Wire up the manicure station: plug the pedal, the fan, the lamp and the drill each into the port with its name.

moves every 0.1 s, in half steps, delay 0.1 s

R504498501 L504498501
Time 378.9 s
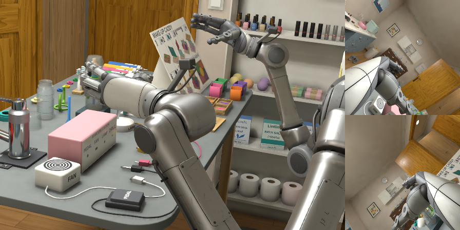C519 R535578674410492458463466586104t509490633i525612635m507613635r489613631e624669658 L485577530485499599599505515104t509510633i525388635m506387635r489387631e560644445

Li499500500m500502500
Li497500500m499521498r500511501
Li494500500m499547484r499545493
Li493500500m500559458r499564468
Lm501543453r500555443
Li497500500m501519466r501526448
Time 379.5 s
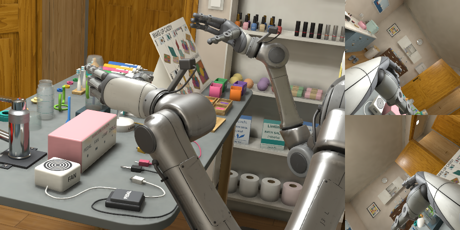C519 R535578674410492458463466586104t509490633i525612635m507613635r489613631e624669658 L485577530485499599599505515076t509510633i518388635m506449598r488451601e560644445

Lr501505472
Lm500501493r501500492
Lt500498501i499503501m500500495r501500498
R504498506 L498504510498496499500t501494501i500507501
R507494514 L491512529495490496500t501491501i500510501r500500499
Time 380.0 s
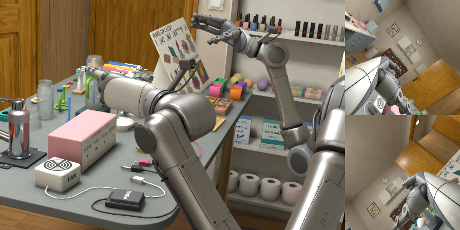C519 R535578674410492458463466586104t509490633i525612635m507613635r489613631e624669658 L485578531484500599599504516071t509509633i516391635m506453581r490456572e560644445

R513492522 L484524552491482490500t501490500i500510500
R516492526 L480534572488474487500i500510500e440500541
R516490530 L484542582486470486500i500510500e429508564
R517488533 L491544587484468485500t500498498i500511500e422510581
R518488535 L500546586484468485500t501495500i500511500e421508593
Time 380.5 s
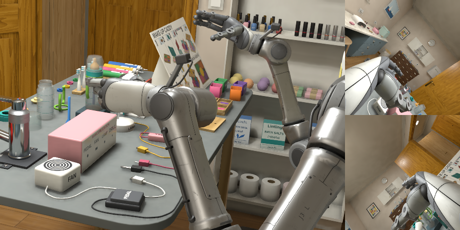C519 R538575681410492458462466586104t509490633i525612635m507613635r489613631e627667664 L479588549464512592593496537052t511498634i516408636m506453581r489457572e546645458

R520486536 L509546585485468483500t501491500i500511500e421508606
R517488533 L514540577486472486500t502489500i500505500e431504602
R514490525 L518528563489480489500t502489500i500504500e429456547
R512490518 L520524553491484490500t502490500e402358476
R513490516 L517528543491484490500t500488499i501516497m500500498r500500498e388296463
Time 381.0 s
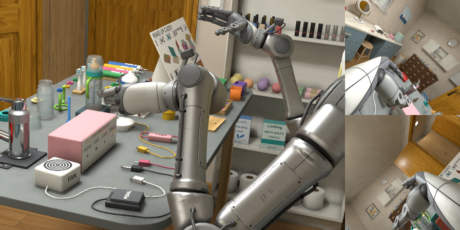C519 R542573689410492458462466586104t509490633i525612635m507613635r489613631e629665669 L481598567447524581582491556034t513485634i516417636m506453581r489457572e531644475

R511490520 L520536542487480488500t500502500i500501500m500500499r500500499e393300515
R513492527 L524542553486476486500t500502500e406350583
R513492527 L528538559486478486500t500501501m500500501r500500501e421368611
R511494520 L529532551490484487500e440346607
R509492510e503496503 L523524533491486490500e460320600
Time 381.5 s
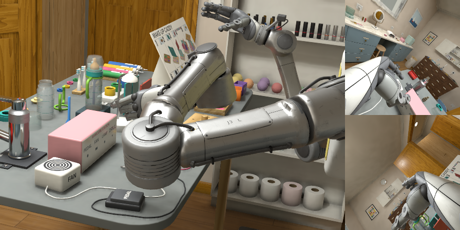C519 R544571696410492458462466586104t509490633i525612635m507613635r489613631e632662673 L487609581435536567569490572029t513481634i517419636m506453580r489457571e502591490

R509492506e498498506 L519520523491486490500e481342600
R508494507 L518522525491486490500e494382601
R507494514 L527536541490482487500e506406636
R509492516 L540550557487474484500e515428666
R508494512 L548560562485470483500e526464670
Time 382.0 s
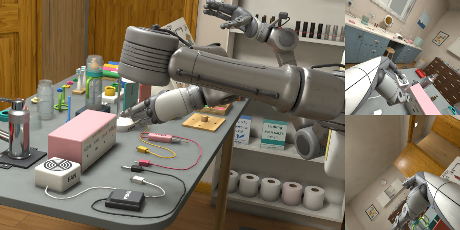C519 R546570699410492458462466586104t509490633i525612635m507613635r489613631e632661675 L493619590429547552555490583028t514479634i517419636m506453580r489457571e501561524

L550566559485470483500e535496654
R501496496 L546572551486470481500e538512632
L541578542486470481500e543518619
L534580533486472481500e546516605
L526580526487474484500e544522589
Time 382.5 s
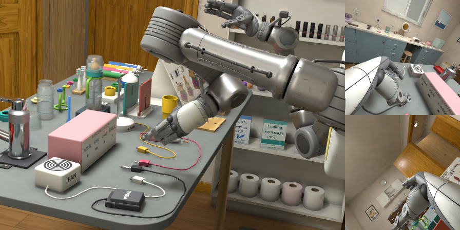C519 R547569700410492458463466586104t509490633i525612635m507613635r489613631e632660676 L504639602426562524528497596028t514479634i517419636m506453580r489457571e512562559

L517564516490478487500e538516567
L509542506495486491500e525510540
L503520499498494495500e512502518
hold
hold
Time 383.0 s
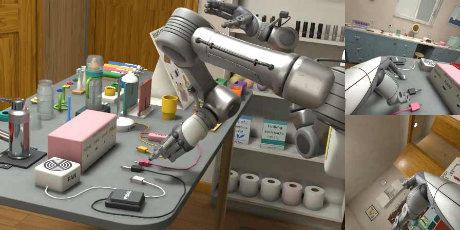C519 R547570700410492458463466586104t509490633i525612635m507613635r489613631e632660676 L506650604427568511516501599028t514479634i517419636m506453580r489457571e518564569

hold
hold
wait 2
R503496493 L501498496
hold
L501498496
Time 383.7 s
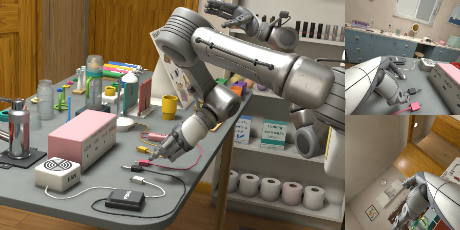C519 R547569699410492458463466586104t509490633i525612635m507613635r489613631e632660676 L506650604428568512516501599028t514479634i517419636m506453580r489457571e518564569

hold
hold
L487508499t501496500i500503500e506494507
L472520500t501493500i500505500e507498509
L465528501i500505500e505506509
L467534502t501495500i500505500e500518504
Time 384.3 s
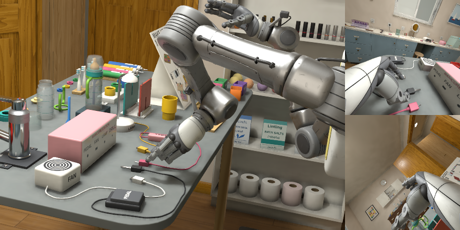C519 R547569699410492458463466586104t509490633i525612635m507613635r489613631e633660676 L502653604428568511516501599021t514475634i517422636m506453580r489457571e519564570

L471534501503500499500t501496500i500505500e496528500
L478530500t501496500i500506500
L486522497t501496500i500506500
L494514498t501496500i500506500
Lt501496500i500506500
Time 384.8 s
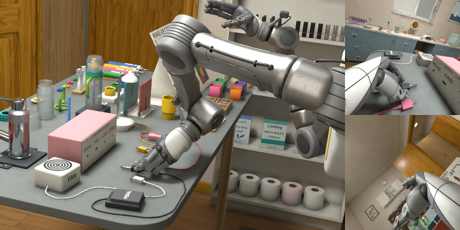C519 R547569699410492458463466586104t509490633i525612635m507613635r489613631e633660676 L496661605428568512516500599011t515469634i517430636m506453580r489457571e518569570

L501500498t501496500i500506500
Lt501496500i500506500
Lt500499499i500503499
L501496498t500493498i501508497m500500499r500500499
L497482497t502482494i503518493m500500497r500500497
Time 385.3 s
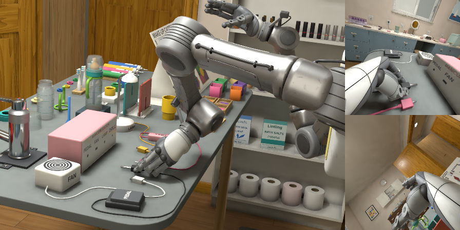C519 R547569699410492458463466586104t509490633i525612635m507613635r489613631e633660676 L496662605428568512516499599006t516466634i517435636m506453580r489457571e518570570

L490466492500502500500t503473490i505525489
L470454479500506500500t502481494i503516494m500500497r500500497
L445452469500510500500t502483494m500500497r500500497
L426468464500510500500t501483495m500500497r500500497
L420490468500510500500t501483494m500500497r500500497
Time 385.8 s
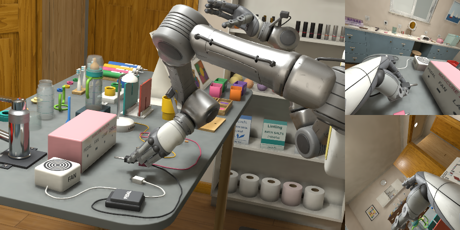C519 R547569699410492458463466586104t509490633i525612635m507613635r489613631e632660676 L487652601429568516521499598004t516465634i517436635m507452576r489456567e514560561

L436506483t501483494m500500497r500499497
L459508494t502479493i503519492m500500497r500499497
L483504500t502476491i503523490m500500497r500499497
Lt501483495i502515494m500500497r500499497
Lt502483495m500500497
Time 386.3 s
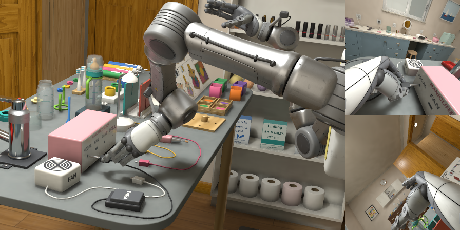C519 R547569699410492458463466586104t509490633i525612635m507613635r489613631e633660676 L475654598430569518525500597004t516465634i517437635m507452572r489455562e512560558

Lt502483495m500500497r500499499
L501500496500502500500t501483495m500499497r500499499
L498500499500506500500t501484494
L496498500500506500500t501484494i502516494
L494496500501504498500t501484494
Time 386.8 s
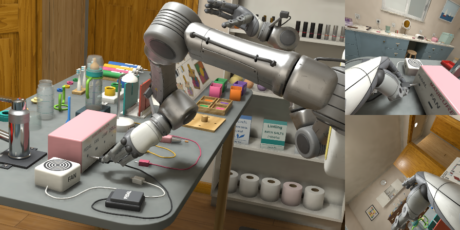C519 R547569699410492458463466586104t509490633i525612635m507613635r489613631e633660676 L475654598430569520527500596005t516465634i517436635m507451568r489454560e512560557

L494498500t501484495
L494498500t501484495
L492498499t501484495
L488498502t501484495
L486498503t501484495
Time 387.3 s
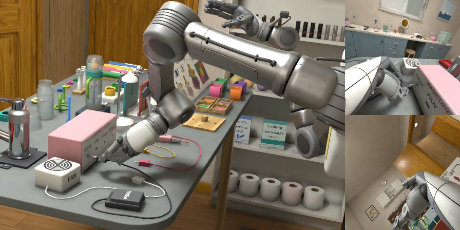C519 R547569699410492458463466586104t509490633i525612635m507613635r489613631e633660676 L472654599431569521528499596005t516465634i517436635m507451567r489454560e511560556

L486498503t501484495
L485498500t501484495
L482498501t501480493i503519492
L477500504t502476492i504523491
L476502506t503473490i505526489
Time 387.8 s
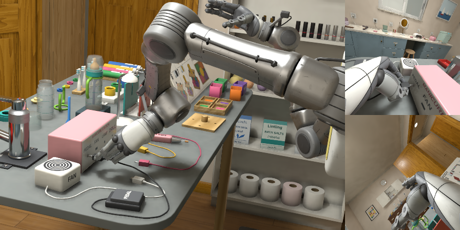C519 R547569699410492458463466586104t509490633i525612635m507613635r489613631e633660676 L469653600431569521528499596005t516465634i517436635m507451567r489454560e511561556

L477500504t503469487i506529486
L477502504t504467485i507533483
L479502504t504465484i507534482
L479502504t504466484
Lt504466484
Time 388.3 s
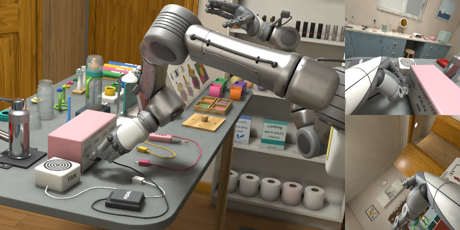C519 R548569699410492458463466586104t509490633i525612635m507613635r489613631e633660676 L467654601431570521528500596004t516464633i517436635m507451567r489454560e511562556

Lt504466484
Lt504466484
Lt504466484
Lt503472489i506528487
L496500499t501489497i502511497
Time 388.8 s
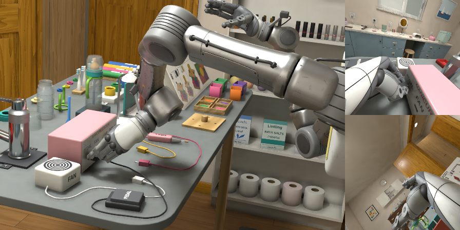C519 R547569699410492458463466586104t509490633i525612635m507613635r489613631e632660676 L465654601431569521528499596004t516463633i517436635m507451567r489454560e511562557

L503498497t500501500i500499500
L506498496
hold
L503498497t500500499i500500499
Lt500502500i500498500
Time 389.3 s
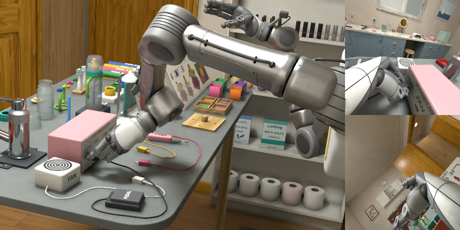C519 R547569699410492458463466586104t509490633i525612635m507613635r489613631e633660676 L466654601431569521528499596007t516466634i517434635m507451567r489454560e511561556

Lt499504500i499495500m500500502r500501503
Lt499505500i499495500m500504505r500501506
L510500496499500502500t499503500m500501506r500501506
L519500490499498502500i500499500m500502506r500501506
L523502490501496503500m500499507r500501505
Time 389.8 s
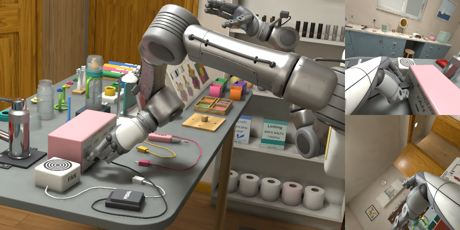C519 R547569699410492458463466586104t509490633i525612635m507613635r489613631e633660676 L467654601430569521528500596014t515470633i516428635m507454572r489455566e511561557

L523504490501496503500r500501504
L516502491t500500501r500501503
Lm500500502
Lm500500502
hold
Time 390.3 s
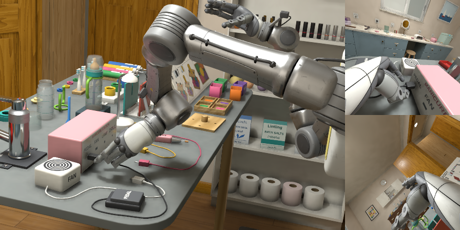C519 R547569699410492458463466586104t509490633i525612635m507613635r489613631e633660676 L471654599429568519526500596014t515471634i516428635m507453578r489457571e512562557

L501500498
L498500499500498500500
L496500499
L499500497
L501500498501500498500
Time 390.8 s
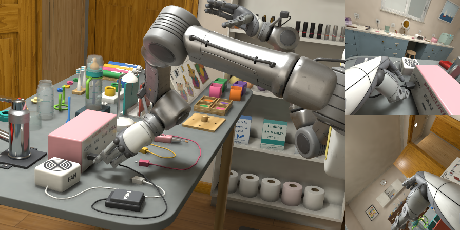C519 R547569699410492458463466586104t509490633i525612635m507613635r489613631e633660676 L470655600429568519525500597014t515471634i516428635m507453580r489457571e512562558

hold
hold
L501498496t501498500
Lt501494500i500504500
hold
Lt501495500i500504500
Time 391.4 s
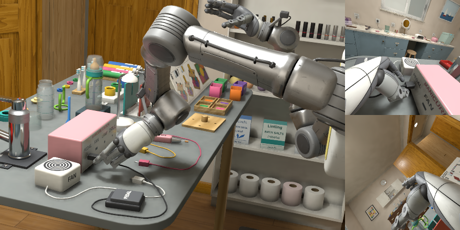C519 R547569699410492458463466586104t509490633i525612635m507613635r489613631e633660676 L470655600430568519525500597009t516467635i516431635m507453580r489457571e511562557

Lt500500499i500505500
Li500505500
Li501505500
Li501505500
Lt501489497i502511496m500500499r500500499
Lt502479494i503519492m500500496r500500497
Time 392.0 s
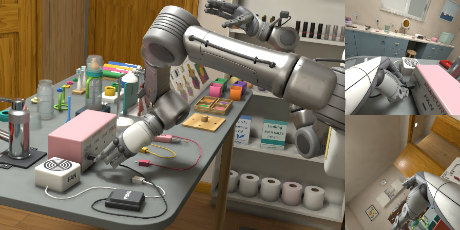C519 R547569699410492458463466586104t509490633i525612635m507613635r489613631e633660676 L470655599430568519525500597007t516468634i517436636m507453580r489457571e511562557

Lt502479494i503519492
L498498499t502482495i503515494r500500497
L496496500t501483495i503515494m500500497r500500497
L491498501t501489497i502510496m500500497r500500497
L487498501t500494498i501507498m500500497r500499497
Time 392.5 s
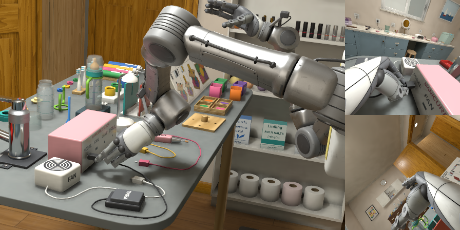C519 R547569699410492458463466586104t509490633i525612635m507613635r489613631e633660676 L470655600430569519525500597003t516464634i518438635m507453575r489457567e511562557

L484500502t500493498
L481500503t500492498i501509497r500499500
L482500501t501490497i502511496m500500501
R499498497 L491500501t501489497i502512496
L501498498t501487497i502513496
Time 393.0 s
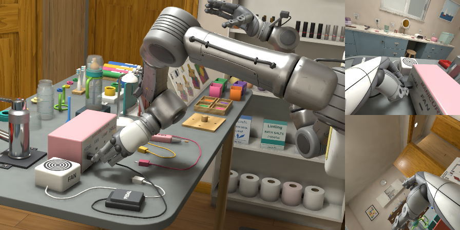C519 R547569699410492458463466586104t509490633i525612635m507613635r489613631e632660676 L468655600430569519525500597005t516466634i517437635m507453573r489456565e511563557

L503496497t501486496i502514495
L503496497t501485496i503515495
L503498497t501484495i503516494m500500499
Lt501483494i503517493m500499498r500500499
Lt501482494i502518493m500500497r500499497
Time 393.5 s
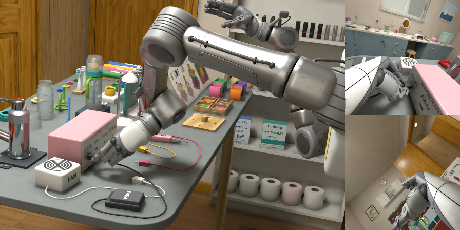C519 R547569699410492458463466586104t509490633i525612635m507613635r489613631e632660676 L468655600430568519525500597005t516465634i518437635m507453573r489455565e511563557

Lt501484495i502517494m500500497
Lt501484495i503516494m500500497r500499497
Lt500491497i501509497m500500499r500500499
Lt500499500i500501500m500500501r500501502
L501500498t500501500i499500500m500500502
L503500499i500499500
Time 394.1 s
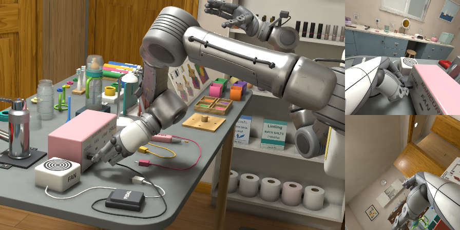C519 R547569699410492458463466586104t509490633i525612635m507613635r489613631e633660676 L468655600430568519525500597007t516467634i517435636m507453571r489455563e511563558

L506494496t500501500
L511484494i500500499
L522472487500502500500t499504499i499496499
L540464475500506500500t499508500i500489500m500501503r500501503
L554470463500512500500t498510500i499487500m500502504r500501505
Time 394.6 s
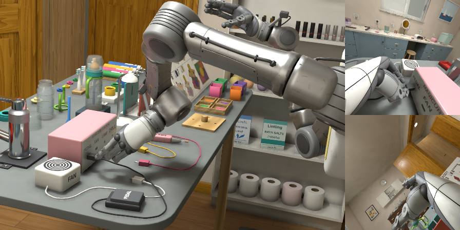C519 R547569699410492458463466586104t509490633i525612635m507613635r489613631e633660676 L472651599430568520527500596010t515469634i517433635m507452572r489455564e512560557

L559488455500514500500t498510500i500488500m500501504r500501506
L560508453500514500500t499506500m499500505
L551528458500512500500m499499504
L539538466500510500500r500500501
L526538478498508499500
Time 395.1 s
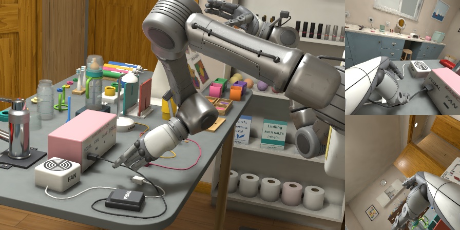C519 R547569699410492458463466586104t509490633i525612635m507613635r489613631e633660676 L487653588433568529539499592028t514480634i516419635m506453579r489457571e511555552

L515532489498506499500m500500501
L507530494
L509528495
L519518497e504520517
L529508499e509510521
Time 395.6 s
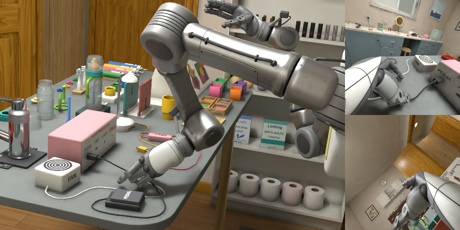C519 R547569699410492458463466586104t509490633i525612635m507613635r489613631e633660676 L490661587434569530542500591028t514480634i516418635m506453580r489457571e510560554

L534500501
L532500500
L527500498
L519500497
hold
